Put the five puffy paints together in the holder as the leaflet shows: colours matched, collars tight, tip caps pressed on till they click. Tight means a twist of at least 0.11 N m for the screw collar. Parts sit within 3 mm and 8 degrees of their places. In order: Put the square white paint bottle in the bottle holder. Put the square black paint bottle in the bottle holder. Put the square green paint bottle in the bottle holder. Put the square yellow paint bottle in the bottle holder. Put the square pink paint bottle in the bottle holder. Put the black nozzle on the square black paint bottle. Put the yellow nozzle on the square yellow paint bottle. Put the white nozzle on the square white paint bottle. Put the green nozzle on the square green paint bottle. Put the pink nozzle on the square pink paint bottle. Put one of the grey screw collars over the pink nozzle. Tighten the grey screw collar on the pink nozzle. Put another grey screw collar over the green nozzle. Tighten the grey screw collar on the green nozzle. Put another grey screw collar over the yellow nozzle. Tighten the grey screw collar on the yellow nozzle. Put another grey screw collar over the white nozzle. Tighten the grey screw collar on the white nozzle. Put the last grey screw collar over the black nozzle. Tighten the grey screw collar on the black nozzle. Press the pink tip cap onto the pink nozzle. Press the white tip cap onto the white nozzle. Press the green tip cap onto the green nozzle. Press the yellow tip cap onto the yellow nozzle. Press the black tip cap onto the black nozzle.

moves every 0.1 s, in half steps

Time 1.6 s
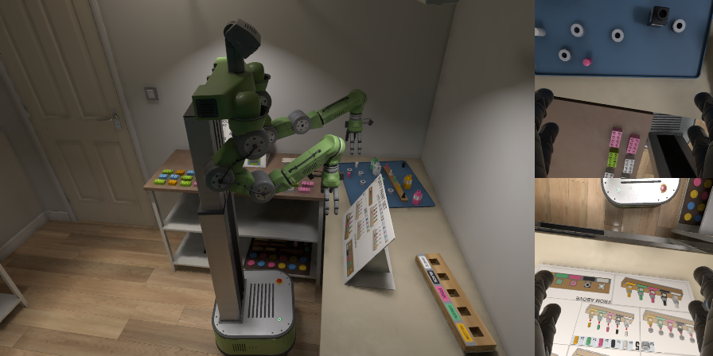C532 R549703525500600500503500600126t518426647i518574647m482574647r482426647e479668505 L598698636500600500497500400126t518574647i518426647m482426647r482574647e525653616

R498500498 L498498500
R504500490500526500500t500506500i500494500m500494500r500506500 L490498512500496500500
R514498476500564500500t500512500i500489500m500489500r500511500 L477500530500492500500
R525498465500596500500t500511500i500489500m500489500r500511500 L457502559500484500500
R529498461500612500500t500509499i500489499m500489499r500510499 L436504587500476500500
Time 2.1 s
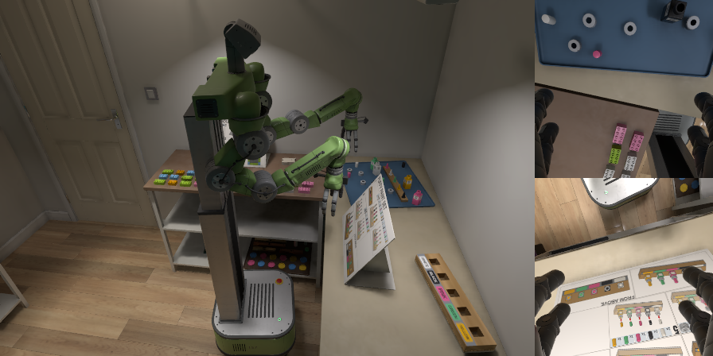C532 R553703519500600500549500587109t518438647i518562647m482562647r482438647e482668505 L592698644500600500505500400126t518574647i518426647m482426647r482574647e522653618

R527500457500618500500t500506500i500489500m500489500r500511500 L418506602500470500500
R525498455500618498500t500505500i500490500m500490500r500511500 L406506606500468500500
R523498454500610498500t500506500i500495500m500495500r500505500 L396506602502466500500e447514527
R519498458500596498500t500507500i500496500m500496500r500504500 L390506596502464502500e448516523
R513500470500566500500t500500501i500493500m500493500r500507500 L384508588502464502500
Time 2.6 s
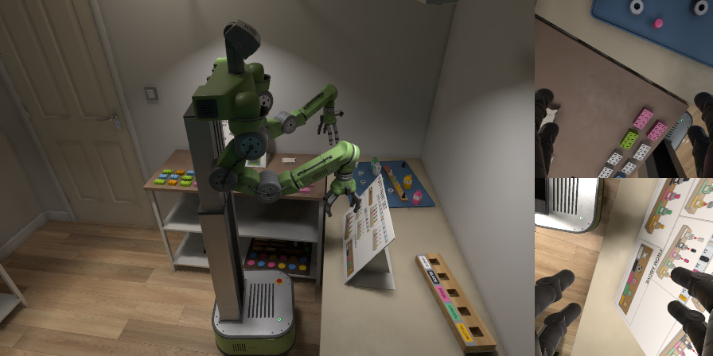C532 R558703510500600501599500517090t518446647i518552647m482552647r482448647e487669504 L570700668501600500531500405126t518574647i518426647m482426647r482574647e509656625

R504498486500530500500t500512501i500474498m500474498r500526498 L380506579500464502500
R500500496498508500500t500501500i500500499m500500499r500500499 L372506571500464502500
Rt500509499i500493500m500493500r500507500 L369506563500464502500
Rt500497499i500513500m500514500r500486500 L363508553502462502500
L361508543502462502500
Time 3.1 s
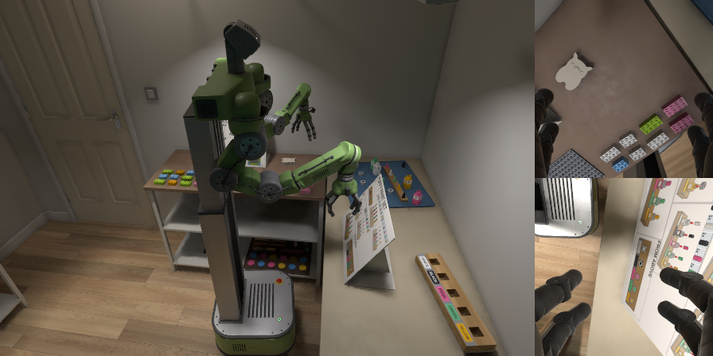C532 R559703508500600500600500503072t518454647i518542647m482542647r482458647e488668504 L538702687501600500560499420126t518574647i518426647m482426647r482574647e494659626

R498498498i500509500 L357508531500462502500
Rt500498500 L356508521500460502500
Rm500501500r500499500 L354510511500458502500
L352508499500458502500
L360508489500460502500
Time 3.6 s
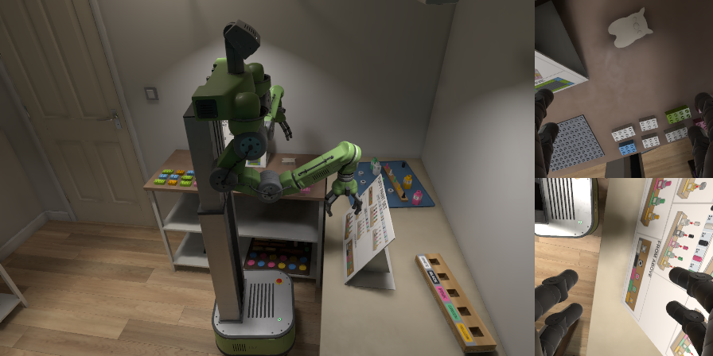C532 R559703508500600500600500503085t518450647i518550647m482551646r482450646e488668504 L498705692501600500586499449126t518574647i518426647m482426647r482574647e482664621

L374508481500464502500
L402506480500470504500
L434504483500480504500
L464502489500488502500
L484502496
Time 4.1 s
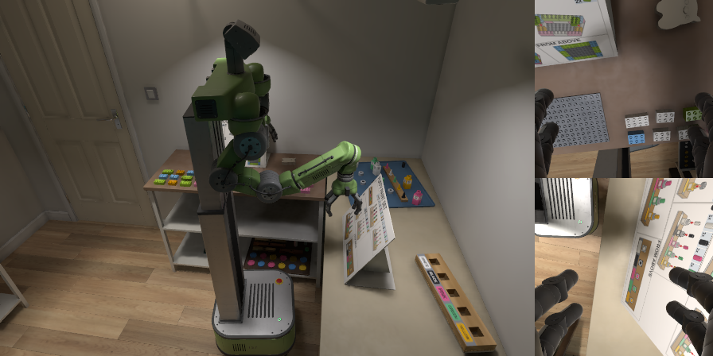C532 R559703508500600500600500503085t518450647i518550647m482551646r482450646e488668504 L480706689501600500595499468126t518574647i518426647m482426647r482574647e478667616

L496500498
hold
hold
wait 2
R496500498 L496498498
hold
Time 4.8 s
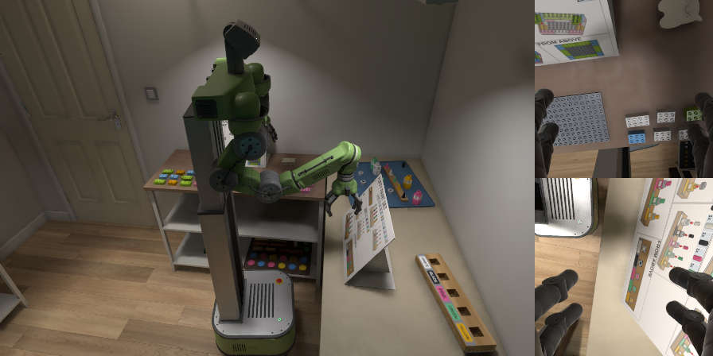C532 R559703508500600500600500503085t518450647i518550647m482551646r482450646e488668504 L479706689500600500595500468126t518574647i518426647m482426647r482574647e478667616

R498498498
hold
hold
R498500498 B500500501
B501499507
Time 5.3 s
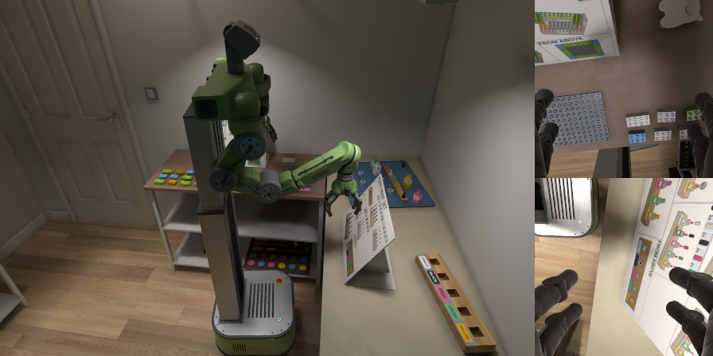C532 R559703508500600500600500504085t518450647i518550647m482551646r482450646e488668504 L479706689500600500595500468126t518574647i518426647m482426647r482574647e477667616

B502498518
B502497532
B503495544
B505494555
B506493564
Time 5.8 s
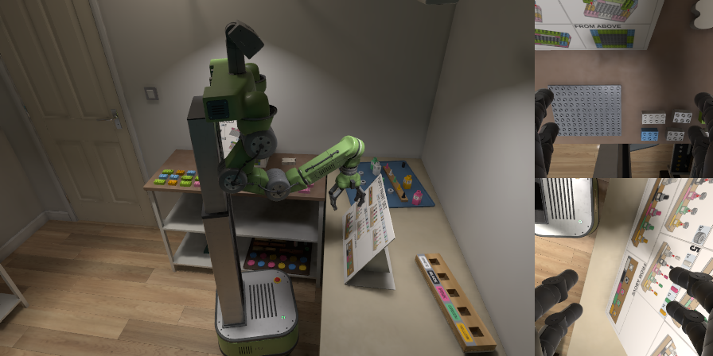C532 R566703521500600500598500518085t518450647i518550647m482551646r482450646e495668506 L461706689500600500598500482126t518574647i518426647m482426647r482574647e471667616

B506493571
B506492577
B507491580
B507491582
B507492581
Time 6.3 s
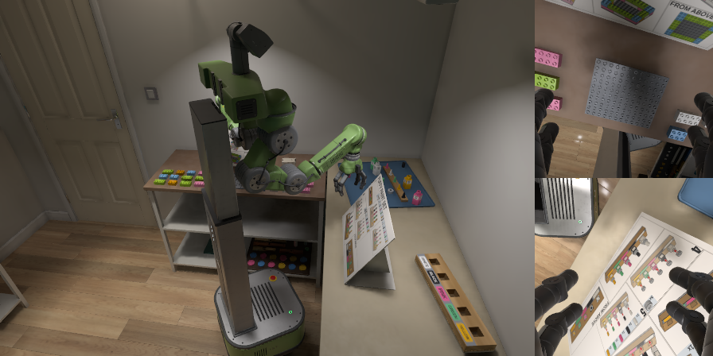C532 R575703548500600500590500544085t518450647i518550647m482551646r482450646e510668515 L427706681500600500600500510126t518574647i518426647m482426647r482574647e457667614

B507492578
B506492573
B506493565
B505494556
B504495546
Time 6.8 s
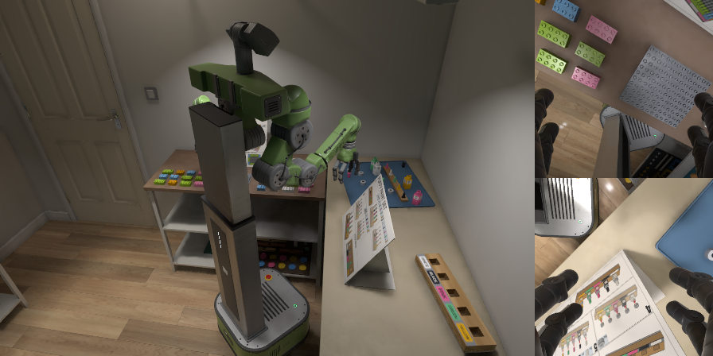C532 R576703573500600499577500564085t518450647i518550647m482551646r482450646e521668525 L401706667500600500595500533126t518574647i518426647m482426647r482574647e446667609

B502496534
B502498521
B501499510
B501500509
B503499517
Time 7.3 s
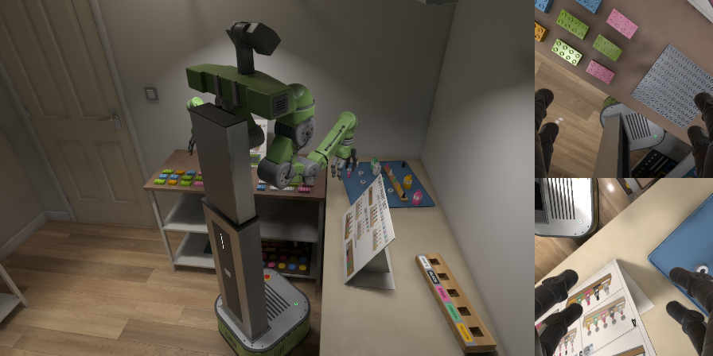C532 R575703580500600500572500569085t518450647i518550647m482551646r482450646e523668529 L395706662500600500592500539126t518574647i518426647m482426647r482574647e442667606

B506498531
B508497544
B510497555
B512496564
B513496571
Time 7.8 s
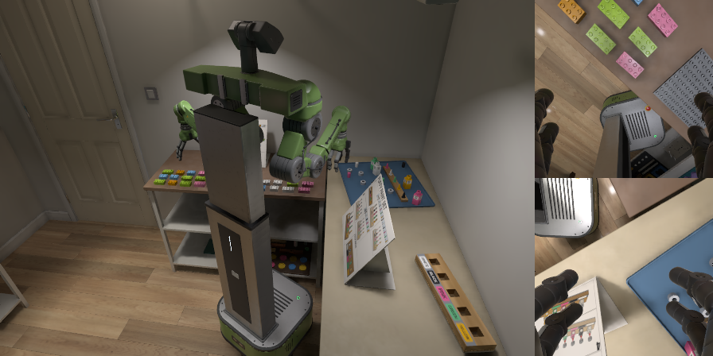C532 R571703601500600500559500581085t518450647i518550647m482551646r482450646e529668540 L379706649500600500584500555126t518574647i518426647m482426647r482574647e437667603

B514496577
B515496580
B515496581
B515496580
B514496578
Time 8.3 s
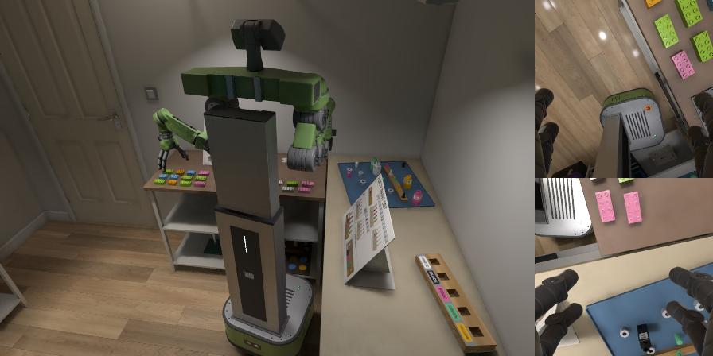C532 R558703632500600500534500594085t518450647i518550647m482551646r482450646e535668562 L361706624500600500565500576126t518574647i518426647m482426647r482574647e429667596

B513496572
B512496565
B510497555
B508497545
B506498533
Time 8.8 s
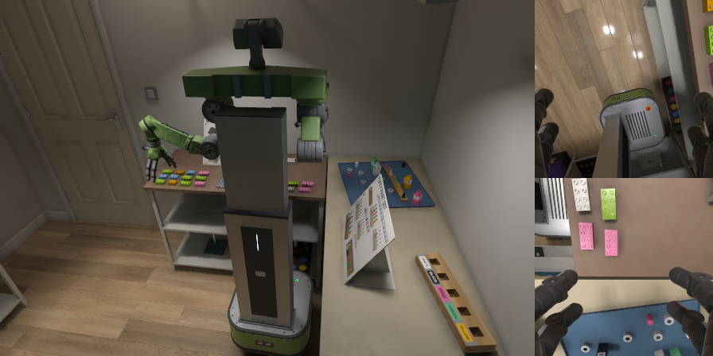C532 R545703650500600500515500599085t518450647i518550647m482551646r482450646e535668579 L352706605500600500549500587126t518574647i518426647m482426647r482574647e424667589

B504499520
hold
hold
hold
hold
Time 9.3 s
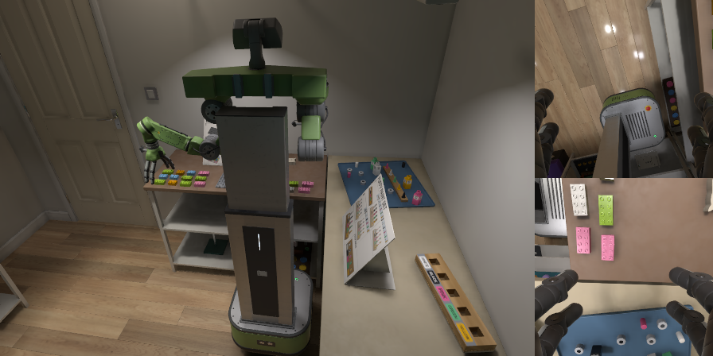C532 R542703653500600500512500599085t518450647i518550647m482551646r482450646e535668581 L351706601500600500546500589126t518574647i518426647m482426647r482574647e423667588

hold
hold
E496500
E479500
E450500
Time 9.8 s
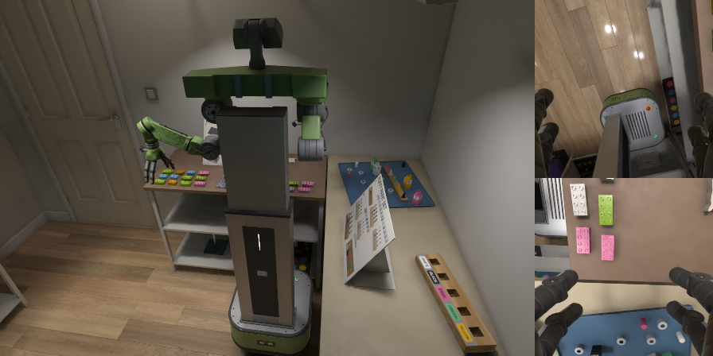C532 R542703653500600500512500599085t518450647i518550647m482551646r482450646e535668581 L351706601500600500546500589126t518574647i518426647m482426647r482574647e423667588

E415499
E383499
E361499
E351499
E356499
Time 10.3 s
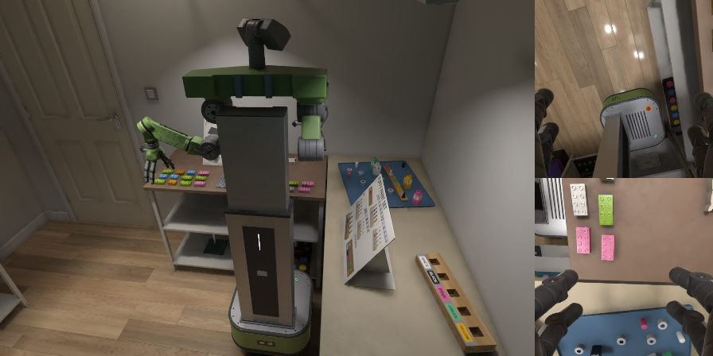C532 R542703653500600500512500599085t518450647i518550647m482551646r482450646e535668581 L351706601500600500546500589126t518574647i518426647m482426647r482574647e423667588

E374499
E404499
E441499
hold
hold
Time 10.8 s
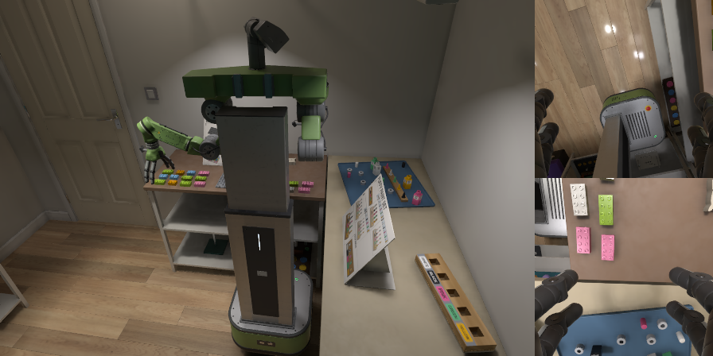C532 R542703653500600500512500599085t518450647i518550647m482551646r482450646e535668581 L351706601500600500546500589126t518574647i518426647m482426647r482574647e423667588

hold
hold
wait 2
R523506500500498500500t500504500i500497500m500497500r500503500
R552514504500496500500t500509500i500492500m500491500r500509500
R588524509500484500500t500512500i500488500m500487500r500513500
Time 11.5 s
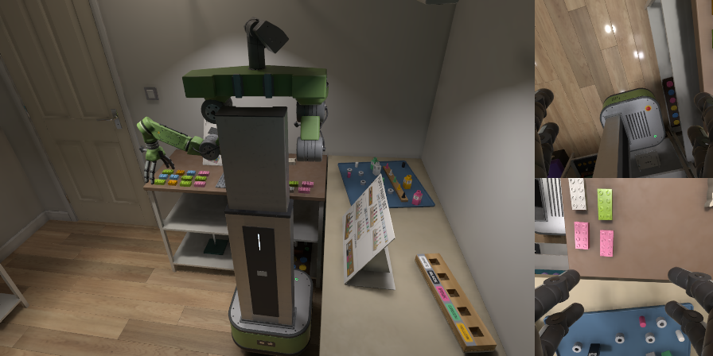C532 R547704653500600500510500599079t518453647i518548647m482548646r482452646e536669582 L351706601500600500546500589126t518574647i518426647m482426647r482574647e423667588

R615530513503472499500i500488500m500487500r500513500
R634534514503458499500t500505500i500488500m500488500r500512500
R637536515503448497500t500506500i500488500m500488500r500512500
R640538514503442497500t500511500i500489500m500490500r500510500e544502536
R638538513503442497500t500511500i500495500m500495500r500505500e551496536
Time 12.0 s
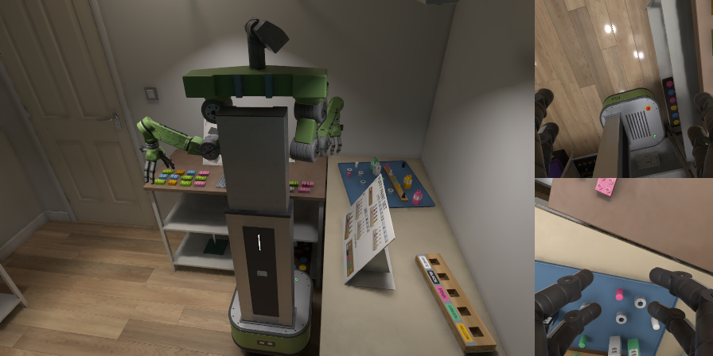C532 R579713657500600501473499596048t518466647i518530647m482530646r482470646e545672590 L351706601500600500546500589126t518574647i518426647m482426647r482574647e423667588

R640536514504442495500t500505500i500496500m500496500r500503500
R639536516504440495500t500503499i500496499m500496499r500504499
R639536516504440495500t500507498i500487497m500488497r500512497
R637536515502442494500t500503500i500498500m500498500r500502500
R638536513503444493500t500500501i500502501m500502501r500498501
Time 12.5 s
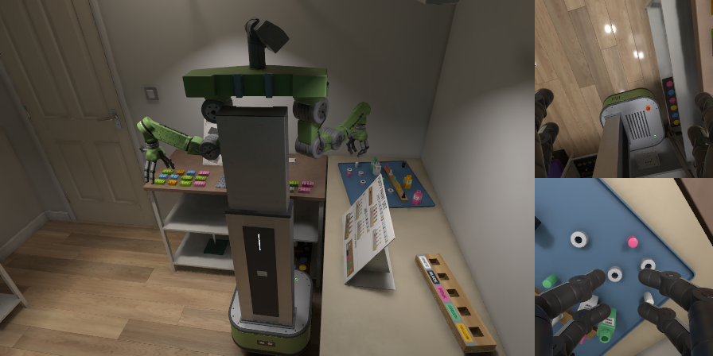C532 R614723660500600502429499571028t518477646i518520645m482520645r482480645e563669602 L351706601500600500546500589126t518574647i518426647m482426647r482574647e423667588

R636538514505448493500t500497501m500506502
R624544512504462495500
R605548511504476495500
R570544507
R535534503
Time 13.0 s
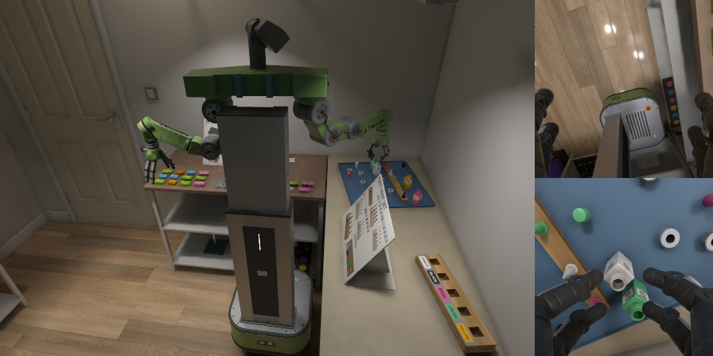C532 R643735663501600504412499547036t518474647i518526647m482526647r482475646e584661611 L352706601500600500546500589126t518574647i518426647m482426647r482574647e423667588

R511520500
R500506500
hold
hold
hold
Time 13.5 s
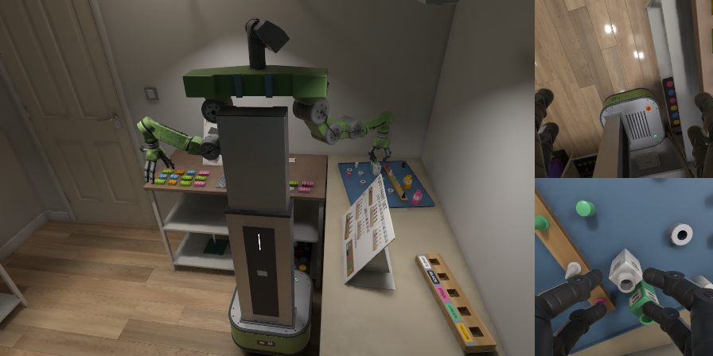C532 R645737663502600505412500547036t518474647i518526647m482526647r482475646e585661612 L351706601500600500546500589126t518574647i518426647m482426647r482574647e423667588

hold
R498498499
R497498501
hold
hold
hold
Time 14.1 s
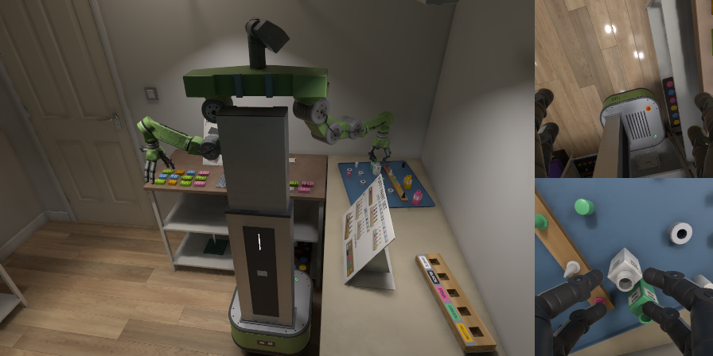C532 R645737664502600505412500547036t518474647i518526647m482526647r482475646e585661612 L351706601500600500546500589126t518574647i518426647m482426647r482574647e423667588

R496512499t500501500i500498500m500498500r500501500
R494526498500502500500t500506498i500491498m500492498r500508498
R494540498500504500500t500502500i500498500m500498500r500502500
R499544497t500503499i500496499m500495499r500504499
R499542497t500507498i500490497m500489497r500510497
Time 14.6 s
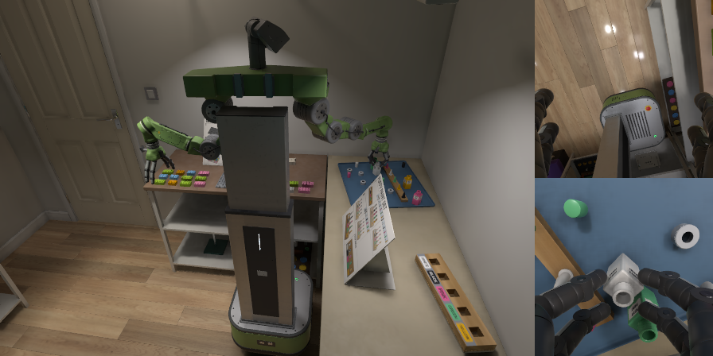C532 R644744664502600504413500548028t518477646i518521646m482522646r482479646e586663613 L351706601500600500546500589126t518574647i518426647m482426647r482574647e423667588

R501528498t500504501i500496501m500496501r500503501
R498514499t500502501i500498501m500498501r500502501
Rt500501502i500499502m500499502r500500502
Rt500504501i500496501m500496501r500503501
Rt500505500r500504500
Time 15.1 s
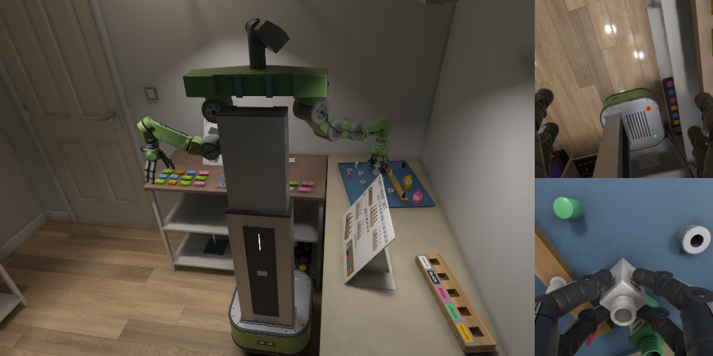C532 R644749664502600505413500549017t518483647i518515647m482515647r482484646e586663613 L352706601500600500546500589126t518574647i518426647m482426647r482574647e423667588

Rt500506500i500495500m500495500r500504500
Rt500505500m500498500r500502500
R499498497t500507497i500489495m500489495r500509496
Rt500512494i500481491m500481491r500518492
R499494497i500482491
